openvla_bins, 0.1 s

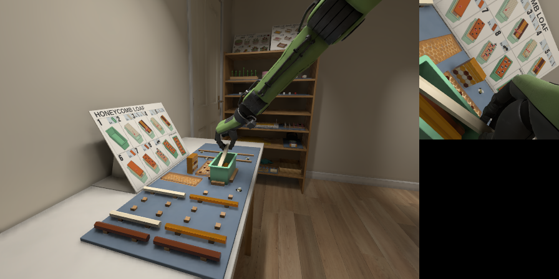R 68 27 780, 10 78 61, -95 -11 30, 9, tips 15 34 124, 24 58 125, 6 59 125, -10 43 56. Base. Camera 330, -1 -97 -25

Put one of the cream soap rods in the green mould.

128 131 127 132 129 126 0 128 128 128 128 128 128 128 128 128 128 128 128 128 128 128
